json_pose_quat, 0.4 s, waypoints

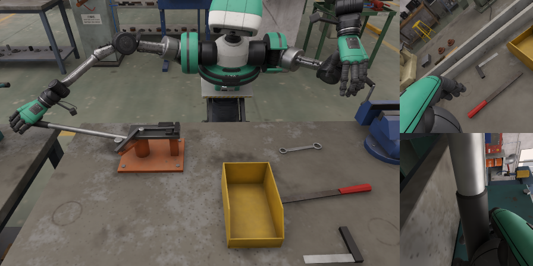R 440 -882 54, -3 -72 -69, 97 -18 15, 21, tips 17 28 125, 21 64 125, 4 65 125, -12 65 122, -27 67 109. L 566 267 326, 1 -1 -100, -100 0 -1, 96, tips 15 12 123, 21 -106 124, 4 -106 125, -13 -107 122, -28 -104 102. Camera 1270 -168 707, -77 1 -64, 1 100 0
{"right": {"position": [0.440, -0.882, 0.054], "rotation": [0.301, 0.724, 0.566, -0.254], "gripper": 0.021, "thumb": [0.017, 0.028, 0.125], "index": [0.021, 0.064, 0.125], "middle": [0.004, 0.065, 0.125], "ring": [-0.012, 0.065, 0.122], "little": [-0.027, 0.067, 0.109]}, "left": {"position": [0.566, 0.267, 0.326], "rotation": [0.001, -0.708, 0.706, -0.004], "gripper": 0.096, "thumb": [0.015, 0.012, 0.123], "index": [0.021, -0.106, 0.124], "middle": [0.004, -0.106, 0.125], "ring": [-0.013, -0.107, 0.122], "little": [-0.028, -0.104, 0.102]}}

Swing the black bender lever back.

{"right": {"position": [0.451, -0.880, 0.051], "rotation": [0.290, 0.730, 0.560, -0.265], "gripper": 0.006, "thumb": [0.017, 0.050, 0.119]}, "left": {"rotation": [0.000, -0.709, 0.705, -0.003]}}
